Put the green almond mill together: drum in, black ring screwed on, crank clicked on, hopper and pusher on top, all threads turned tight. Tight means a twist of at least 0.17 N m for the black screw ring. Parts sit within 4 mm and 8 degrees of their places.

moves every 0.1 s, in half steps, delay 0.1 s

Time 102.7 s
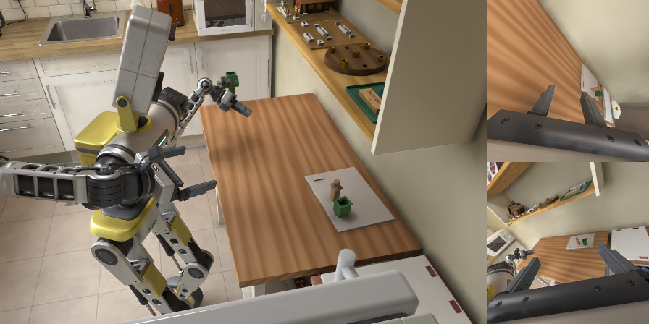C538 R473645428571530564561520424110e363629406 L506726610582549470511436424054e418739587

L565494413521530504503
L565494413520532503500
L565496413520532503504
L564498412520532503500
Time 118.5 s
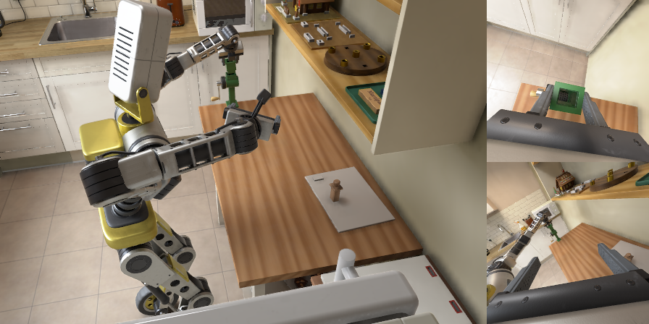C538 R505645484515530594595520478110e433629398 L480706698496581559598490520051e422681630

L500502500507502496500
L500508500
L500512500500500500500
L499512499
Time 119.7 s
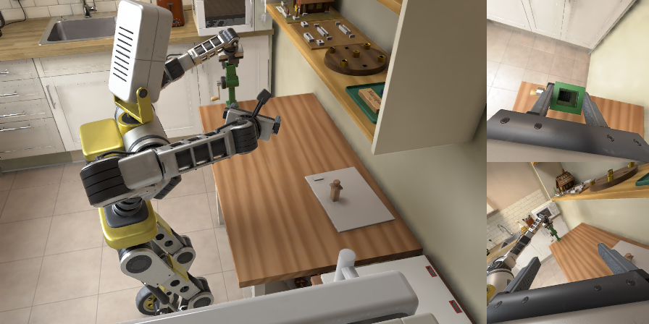C538 R505645484515530594595520478110e433629398 L480711698492586551598498520051e429679627

L503504503
hold
hold
L500502500500500500515
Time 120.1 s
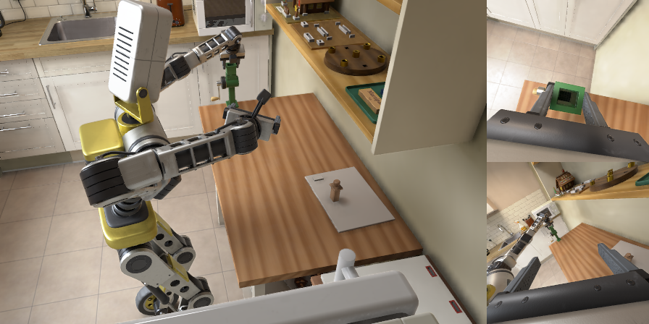C538 R505645484515529594595520478110e433629398 L480711698490587549598500520051e432678626

hold
hold
hold
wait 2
L503494486
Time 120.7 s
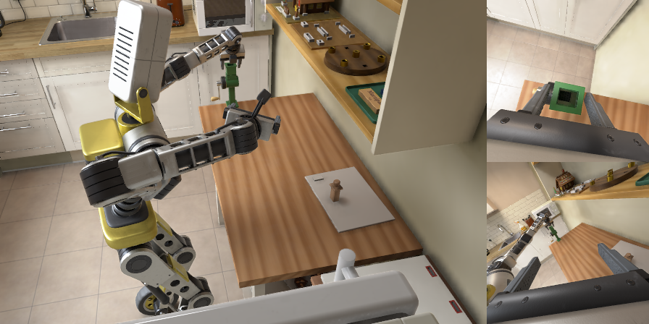C538 R505645484515530594595520478110e433629398 L480712698490587549598500520066e431678626

L507486470
L511484455500504500500
L516488443499510501500
L530508432496520504500
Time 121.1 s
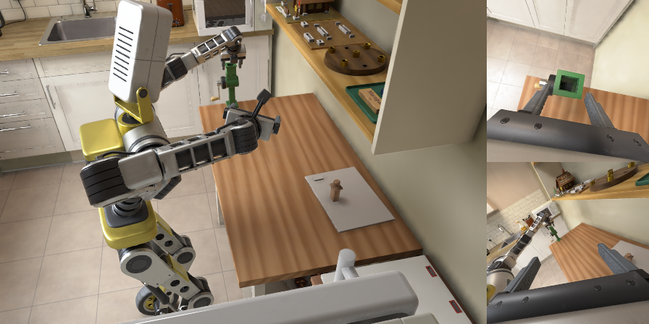C538 R505645484515530594595520478110e433629398 L483709689491587549599500516066e427680628

L543528425497530506500
L551546422497534506500
L553552420499536504496
L557552419499538504500
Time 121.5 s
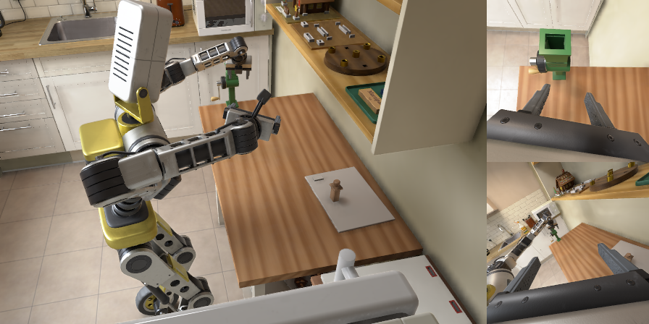C538 R505645484515530594595520478110e433629398 L493717672500587549600505492062e425686628

L557548419499536504496
L558540420497534503500
L554532424497534503500
L546520439497528500500
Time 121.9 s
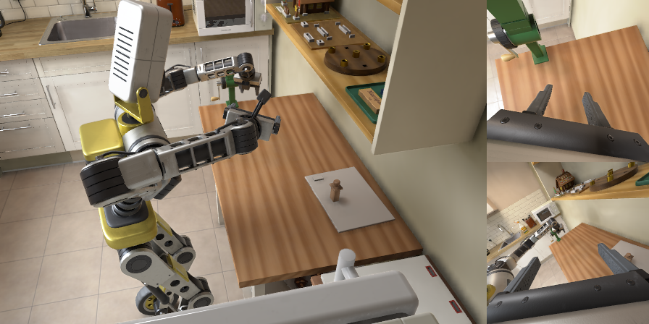C538 R505645484515530594595520478110e433629398 L506726655510588547594507466058e429691626

L532512456497518500500
L518506476497510500500
L504502493500504500497
L500500500500500500497
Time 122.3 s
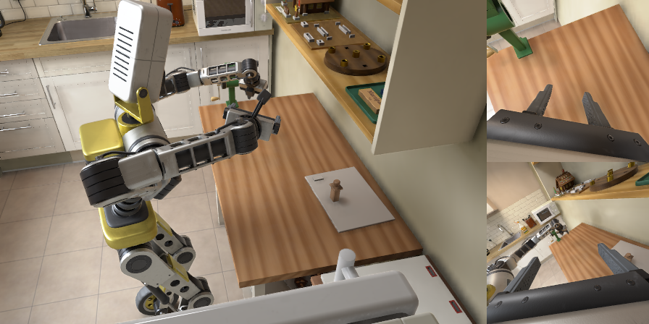C538 R505645484515530594595520478110e433629398 L510728649515588545590507457055e431692624

hold
hold
hold
B500500496
B500500486
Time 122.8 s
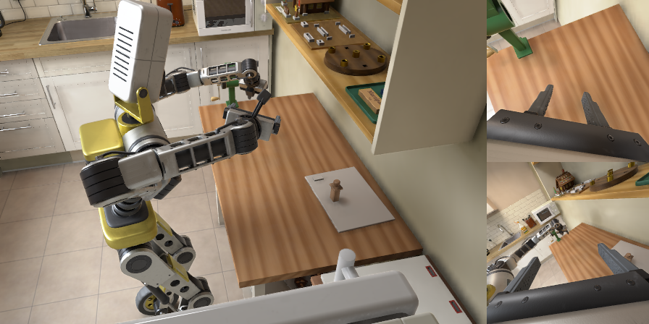C538 R505645484515530594595520478110e433629398 L510728649514588544590507457055e432692624

B500500472
R500500497 L501500499 B500500458
B500500446
L503500497 B500500437
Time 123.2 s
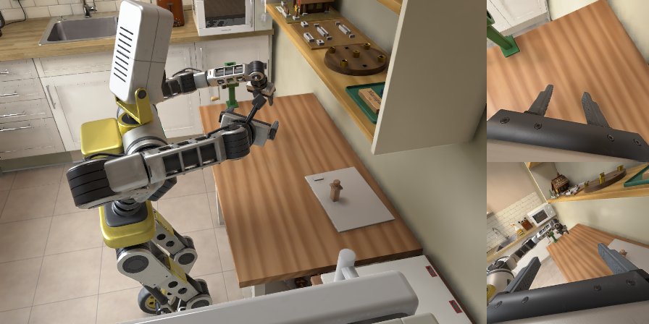C538 R503645475524530592593520469110e420629396 L524728638519588543586506449055e446692621

B500500431
B500500428
R499500499 B500500428
B500500431
